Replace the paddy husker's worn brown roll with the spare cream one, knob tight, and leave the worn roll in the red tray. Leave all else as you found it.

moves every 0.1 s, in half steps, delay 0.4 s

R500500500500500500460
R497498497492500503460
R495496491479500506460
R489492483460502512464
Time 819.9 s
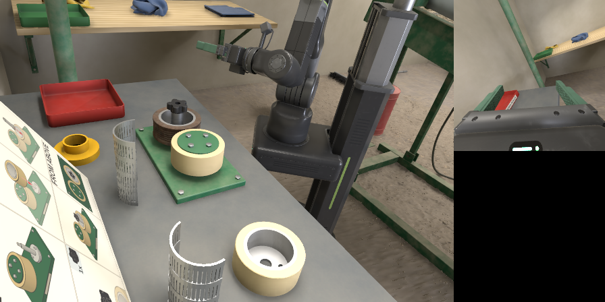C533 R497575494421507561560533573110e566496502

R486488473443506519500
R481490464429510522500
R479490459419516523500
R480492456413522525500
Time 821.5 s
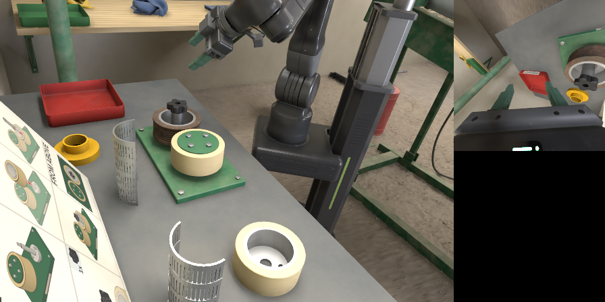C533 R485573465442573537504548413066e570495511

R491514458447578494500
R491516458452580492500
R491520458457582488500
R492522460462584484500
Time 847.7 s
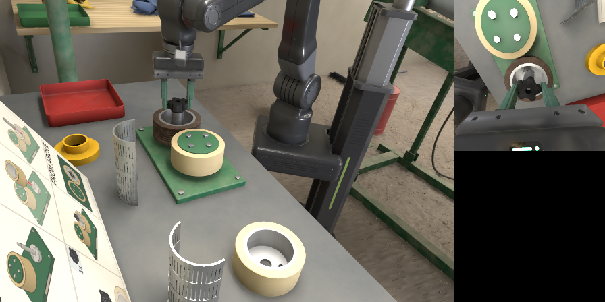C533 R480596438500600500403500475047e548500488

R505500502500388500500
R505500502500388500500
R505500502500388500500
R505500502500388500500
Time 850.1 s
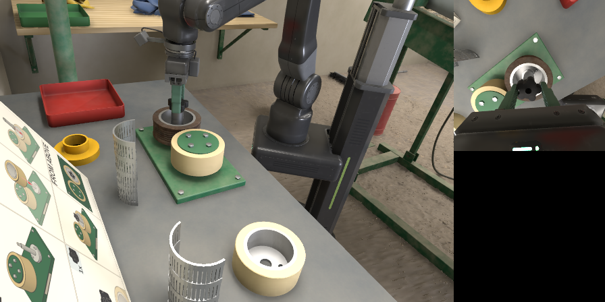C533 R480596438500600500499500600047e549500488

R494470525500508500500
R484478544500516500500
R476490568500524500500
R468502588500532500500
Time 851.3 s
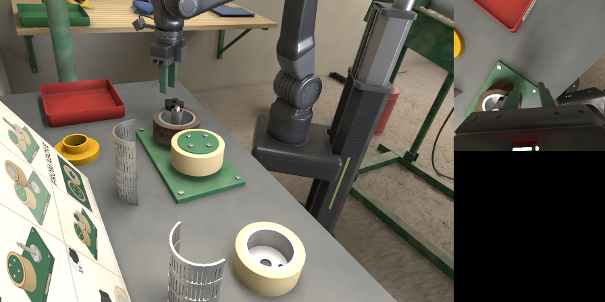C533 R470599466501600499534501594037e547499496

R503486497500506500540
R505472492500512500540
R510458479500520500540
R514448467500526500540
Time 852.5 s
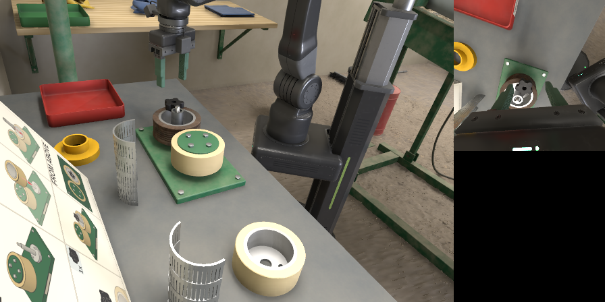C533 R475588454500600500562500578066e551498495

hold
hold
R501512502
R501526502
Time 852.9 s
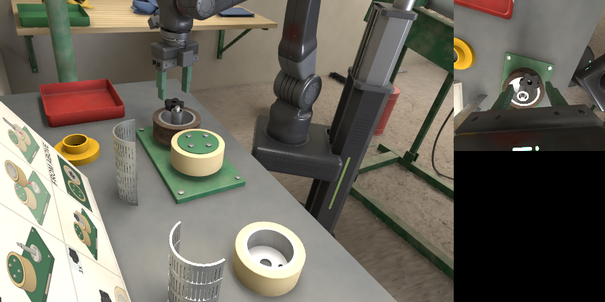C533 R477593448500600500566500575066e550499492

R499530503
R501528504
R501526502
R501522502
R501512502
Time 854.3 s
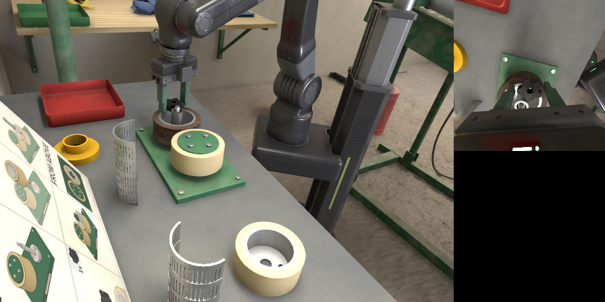C533 R477602448500600500566500575050e547500490

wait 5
R501484502
R498470507
R492464526500504500500
R482468551500508500500
R474484573500510500500
R467506584500514500500
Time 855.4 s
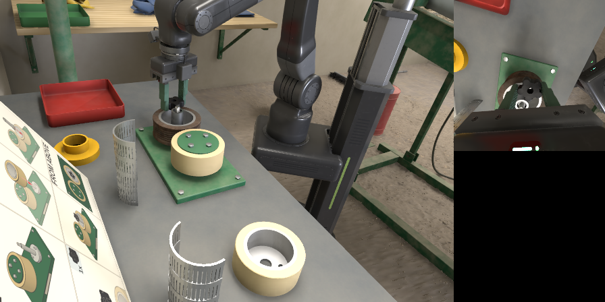C533 R476600448500600500566500575047e547500490

R470536577500514500500
R477564559500514500500
R486586537502512499500
R494596519501508502500
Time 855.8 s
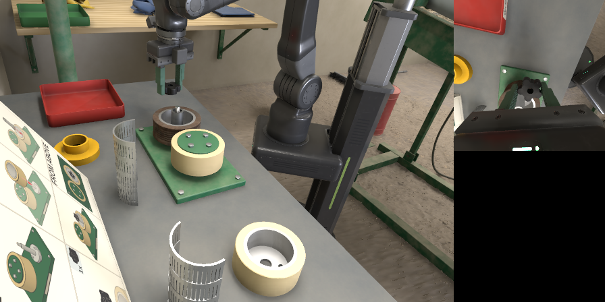C533 R472595460500600500571500571047e549499495

R499582504501504502500
R502558499
R502536499500502500500
R503522501500502500514
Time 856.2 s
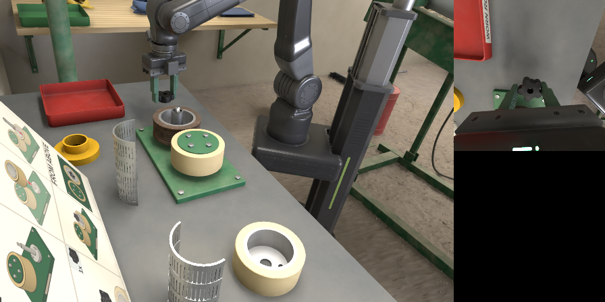C533 R467610471501600500577499564047e542500495

hold
R502502499
hold
hold
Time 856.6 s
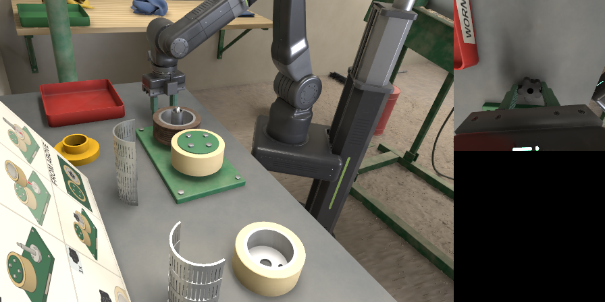C533 R467622471500600500578500562047e535503491

R501498502
hold
hold
hold
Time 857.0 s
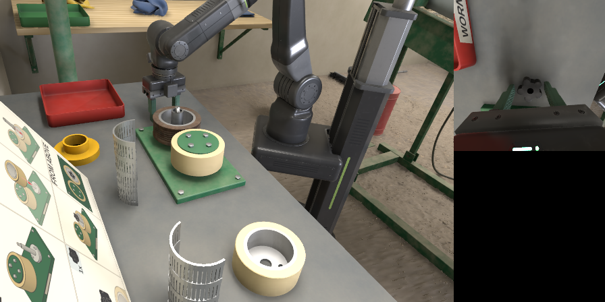C533 R467623471500600500578500562061e534504490

R503480501
R502458499498496501500
R501436496498486507500
R503422490498474513485
R508410480501458519500
R510406469503444525500
R515416454504436528500
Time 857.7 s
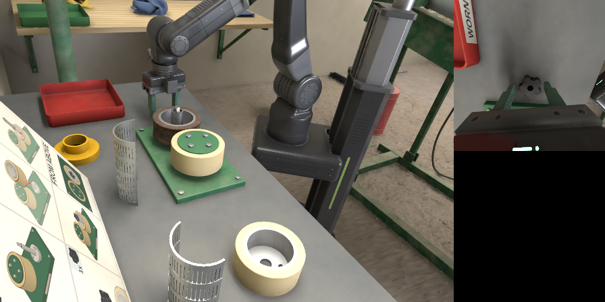C533 R467619471500600500578500563061e536502492

R520430444506434530500
R526450431512434532500
R531470421514438531500
R532496418514446527500
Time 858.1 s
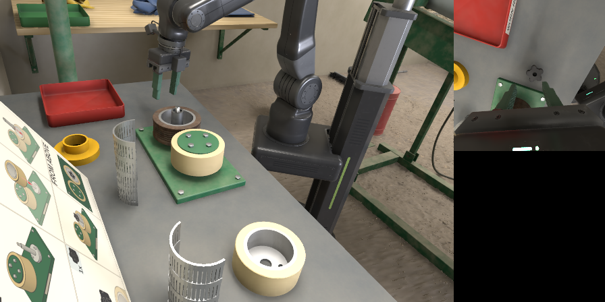C533 R468601466487599498555509583046e551498498

R530518423513456523500
R523534441508470516500
R516540462506482511500
R507542485
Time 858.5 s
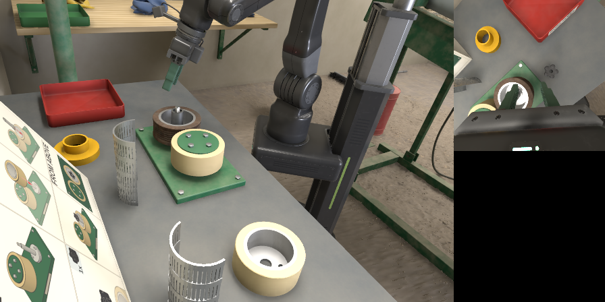C533 R474589452466594495508509599046e562496503

R503538497
R501534502
R501528502498500501460
R499516503498500501460
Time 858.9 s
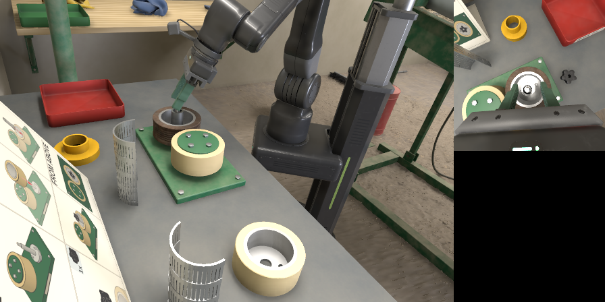C533 R479595438455589492483500598046e561496498

R499506503500500500460
R501500502
R501498502500500500460
hold
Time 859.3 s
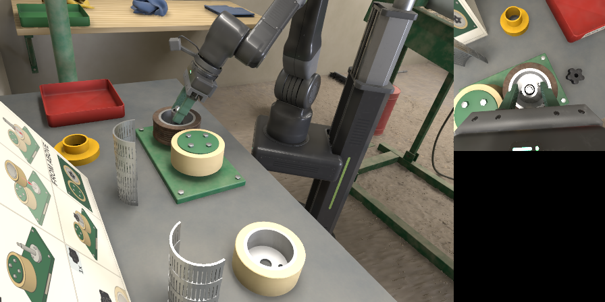C533 R479603438455589492482500598046e559497494

R501498502
hold
hold
hold
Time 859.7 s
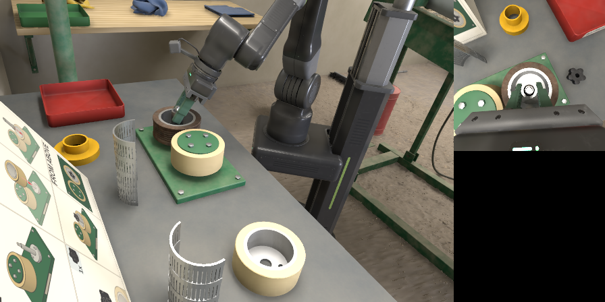C533 R479604438455589492482500598029e558497494

hold
R501478502
R501458502
R501440502
R501430502
R501428502
R496436499
R475452496
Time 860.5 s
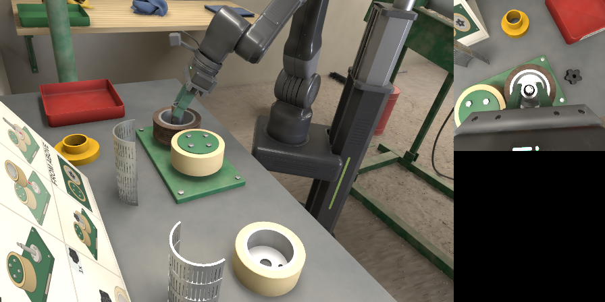C533 R479598438455589492482500598029e560497496

R451466494500498500500
R422480490
R400492489
R388516492500498500500
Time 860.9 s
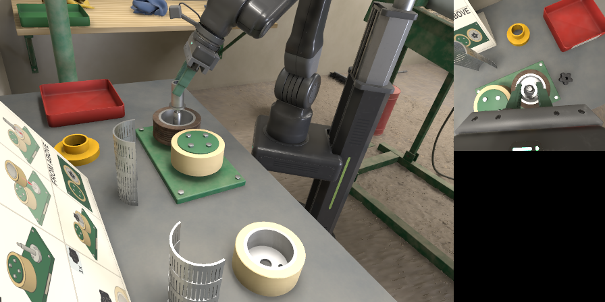C533 R478584438455589492482500598029e564496502

R388536496
R403564503
R425584510499498503500
R450594516
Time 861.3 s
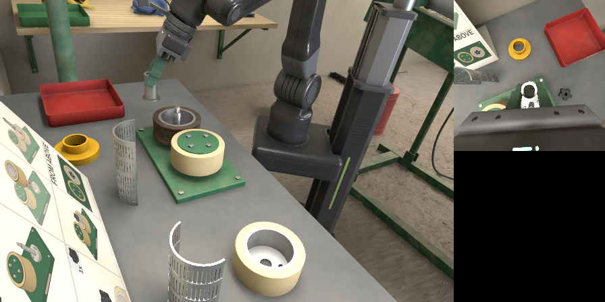C533 R460581435456589491481500598029e556497495

R475594518500498500500
R492578514500498500500
R501556508
R504534505
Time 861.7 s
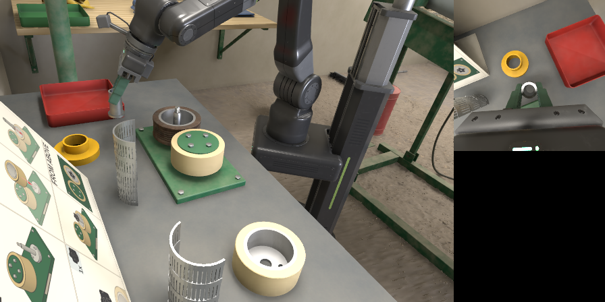C533 R441596436456589491479500598029e540503484

R503520503500500500517
R503508503
hold
hold
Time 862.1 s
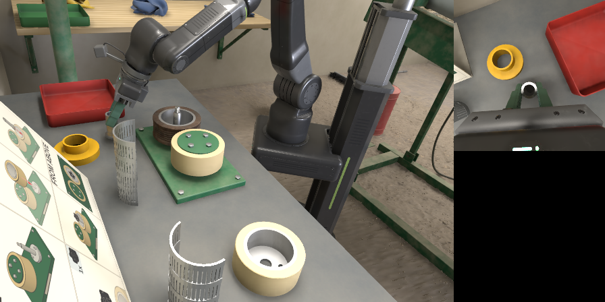C533 R438612438456589490478500598029e532507479

hold
hold
hold
hold
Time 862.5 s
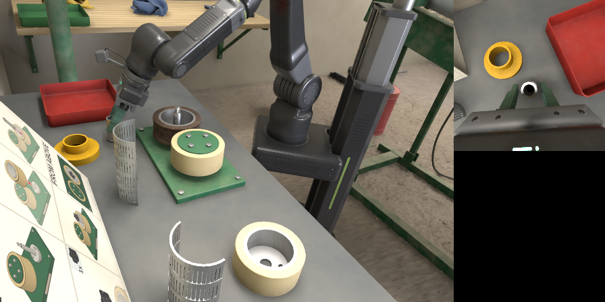C533 R439614438456589490478500598046e531508479

R501480502
R503458501
R509440507
R520430514500498500489
R544422527499496503500
R569422539499496503500
R590436544499494503500
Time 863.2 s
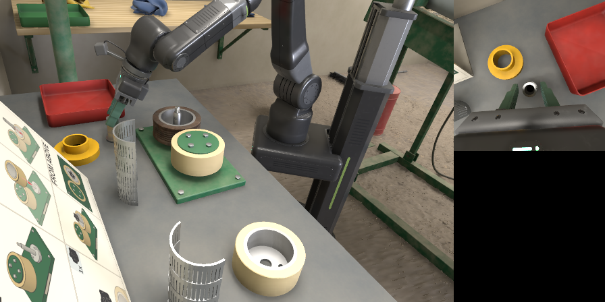C533 R439608438456589490478500598046e533507480

R602458542501492502500
R610490532501492502500
R607518525500494500500
R590542514500494500500
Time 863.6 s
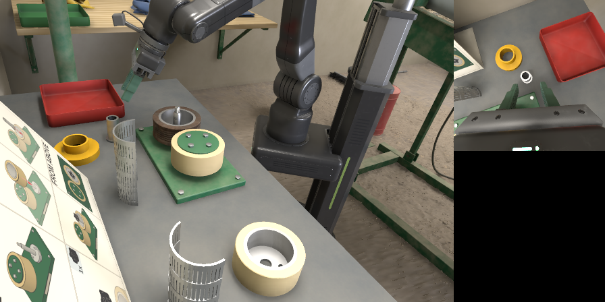C533 R450592444454588488476500597038e545500490

R565554504498494501500
R533552497
R507544495500498500500
R492538495
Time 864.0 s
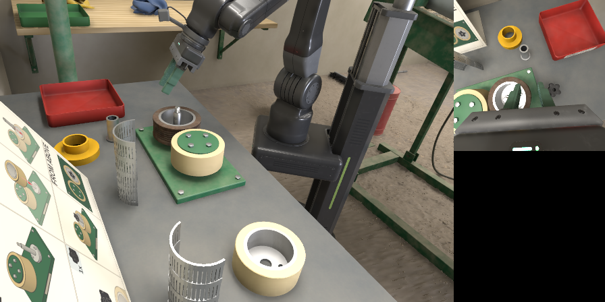C533 R472592451454588486470500596035e563496504

R485532495
R483528495
R486524497500500500465
R491514499
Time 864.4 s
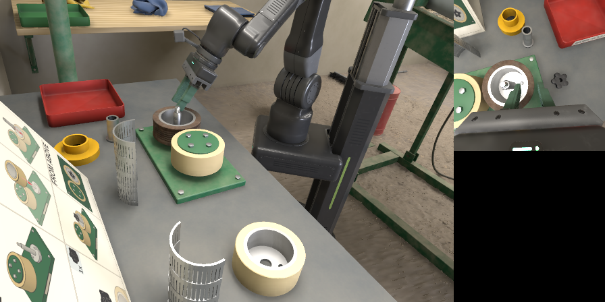C533 R478602450454587484468500595035e564496504

hold
hold
hold
hold
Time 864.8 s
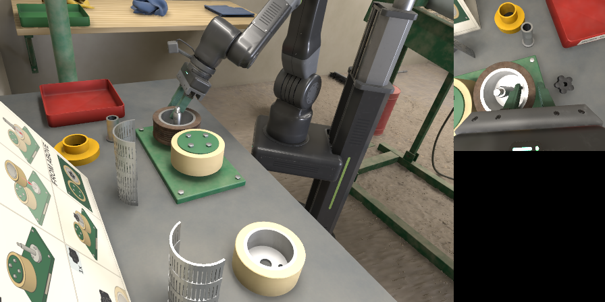C533 R475608449454587484468500595035e559497498

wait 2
R501482502
R501462502
R502444499
R503436501
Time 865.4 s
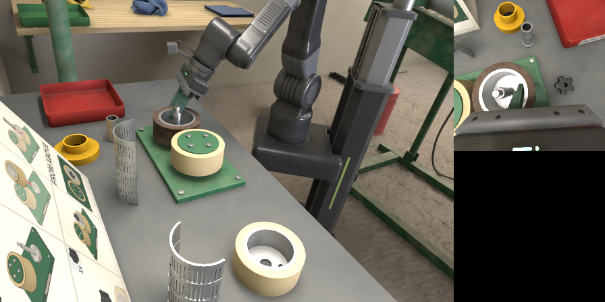C533 R475608449454587484468500595022e558497498

R503430501
R501432502
R497440503
R489446506497502499500
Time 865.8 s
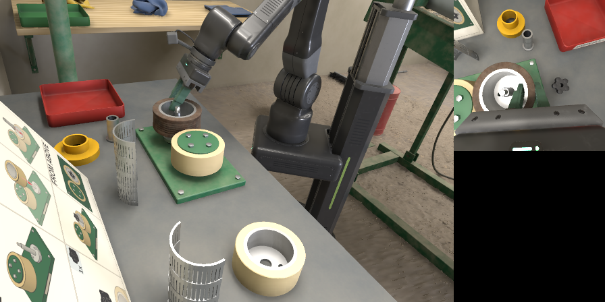C533 R475600449454587485468499595022e561496501

R467456514498504501500
R441464524498508501500
R417472535498510501500
R401478543498512501500
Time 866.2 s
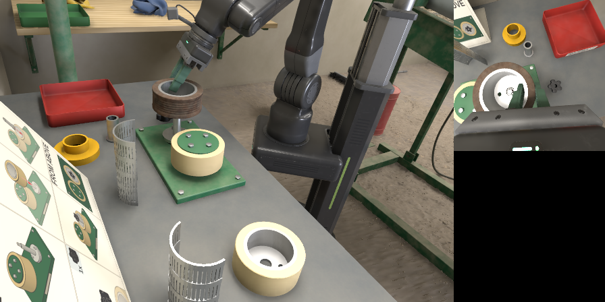C533 R474587449454587485468499595022e567496507

R394488549498514501500
R393498552498514501500
R394506554498514501500
R396512555498514501500
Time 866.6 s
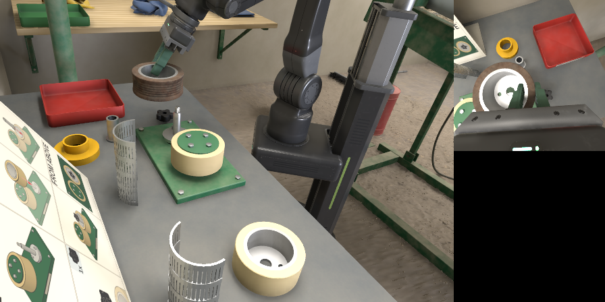C533 R460581455453587488474499596022e563496505

R400520558498514501500
R404530558498514501500
R408538557499514503500
R414544557499514503500
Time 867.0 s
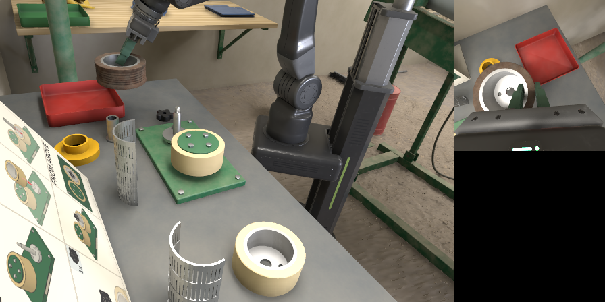C533 R437582466452588492484500599022e549498498

R429548549498512501500
R447546541498508501500
R467538527499506503500
R484526514
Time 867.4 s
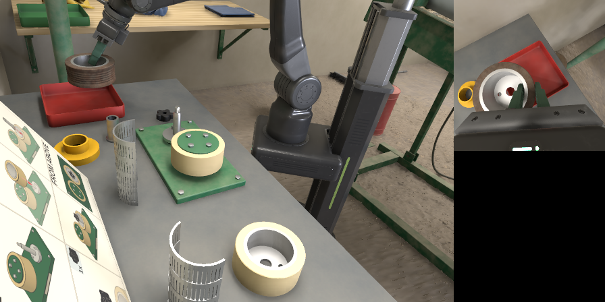C533 R416589478451587498494500600022e531504495

R498512505
hold
hold
hold
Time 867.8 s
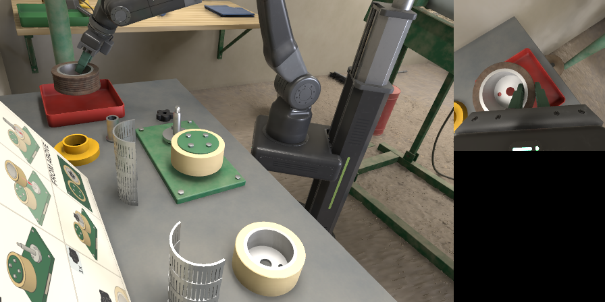C533 R405599485451587501501499600022e518510494

hold
hold
R502494499
hold
R504494499
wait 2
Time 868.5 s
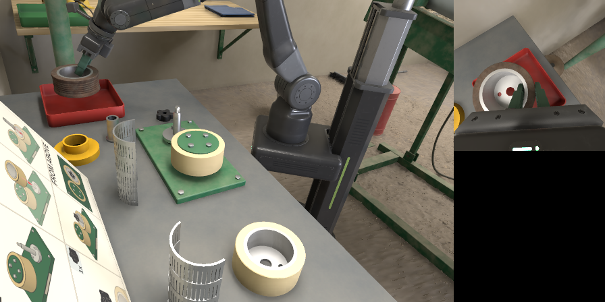C533 R404601486451587501500499600022e517511494

hold
R503510503496500499500
R503528503
R503542503
R505546502
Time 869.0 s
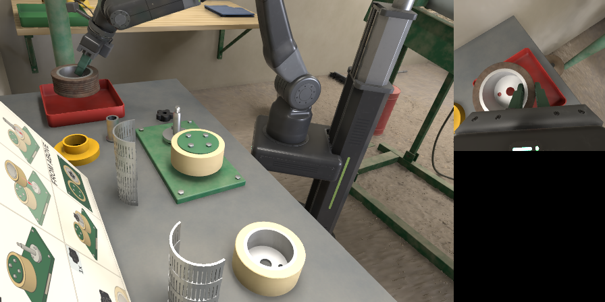C533 R404600485451587501500499600022e517511494

R504542501
R503534501
R503522501
R503516501500500500513
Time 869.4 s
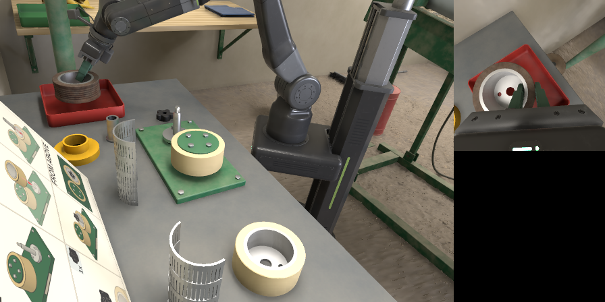C533 R404606486451587500500500600022e514512494

hold
hold
hold
R503500501
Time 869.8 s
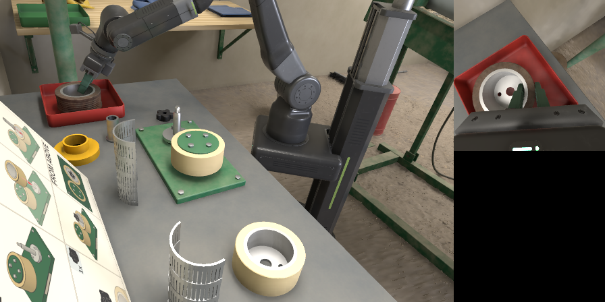C533 R404615486451587500500500600022e511515493

hold
hold
hold
R511482500
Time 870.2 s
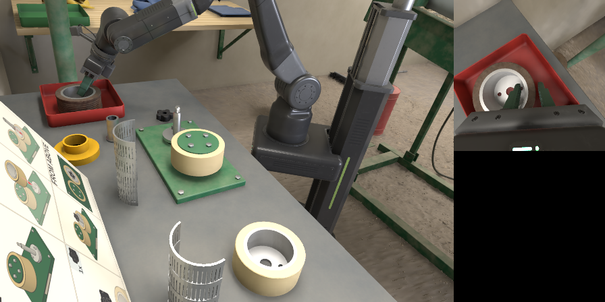C533 R405616486451587500500500600035e511515493

R522464501
R531454497
R535458490500498500500
R545466471500494500500
R557472452502490499500
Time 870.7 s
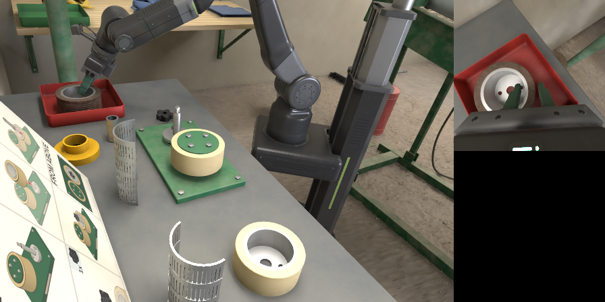C533 R406614486451587500500500600035e511514493

R573474433502488499500
R584474421500484500500
R588474415500482500500
R589478412500482500500
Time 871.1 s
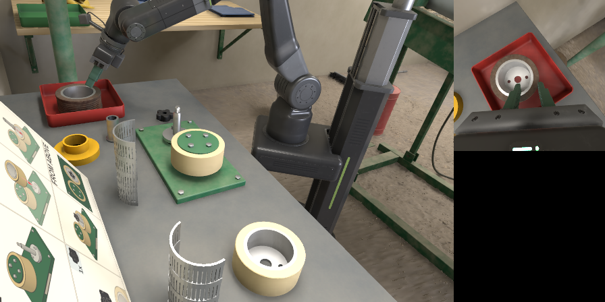C533 R414606481451587499498500600035e520509494

R591480411500480500500
R591482411500480500500
R589484412497480499500
R589484410497480499500
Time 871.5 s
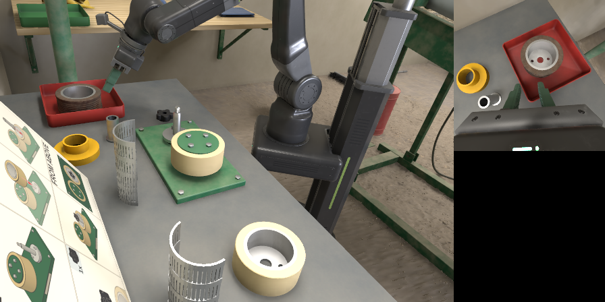C533 R432600464452587494486499599035e534503492

R589484410497478499500
R591486410497478499500
R591490410499478498500
R591490410499478498500
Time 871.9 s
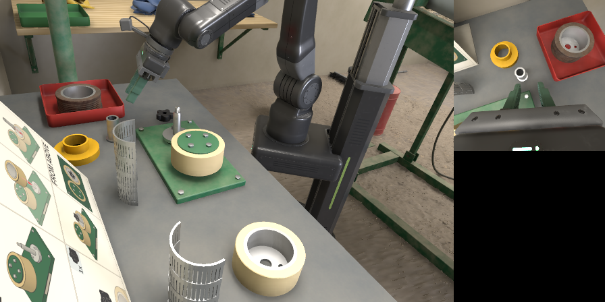C533 R451597445453587486472499596035e547500492

R588492408497478499500
R590492408497476499500
R590494408497476499500
R590496408497476499500
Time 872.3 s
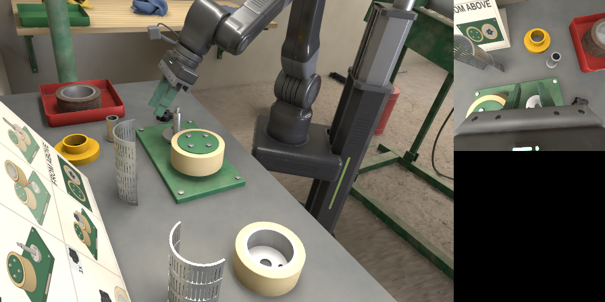C533 R471594425456587479457500590035e555498492

R590500408497476499500
R590500408497474499500
R591502410499474498500
R591506410499474498500
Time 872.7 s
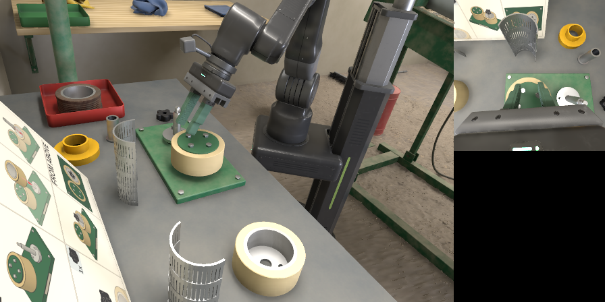C533 R490593406460587471442501582035e559498489

R590508408498474501500
R587510411498474501500
R578514421500474500500
R563514434500478500500
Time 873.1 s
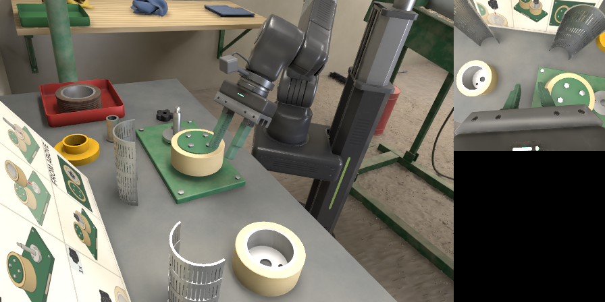C533 R510593386466587464428501570035e562499483

R545512454500484500500
R528508473500490500500
R514504486497494499500
hold
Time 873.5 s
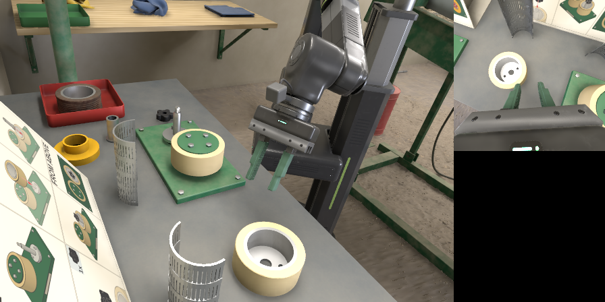C533 R528596368473587459416500555035e566503472

hold
R497498503500500500500
R496500501
R483510495
